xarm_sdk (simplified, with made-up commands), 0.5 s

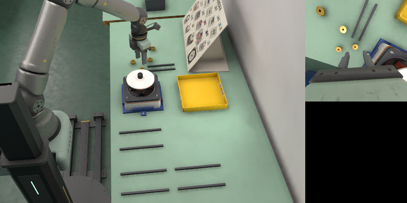R 398 -413 883, -1 0 -100, -87 -50 1, 42. Base. Camera -815 -398 1912, 67 -3 -74, -8 -100 -3
arm.set_servo_cartesian([397.6, -412.7, 882.7, 179.7, 0.3, -60.2])
arm.set_gripper_position(324)
base.move(0.0, 0.0, 0.0)

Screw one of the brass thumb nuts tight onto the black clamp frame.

arm.set_servo_cartesian([400.5, -412.8, 856.8, 179.8, 0.0, -59.4])
base.move(0.1, 0.0, 0.0)
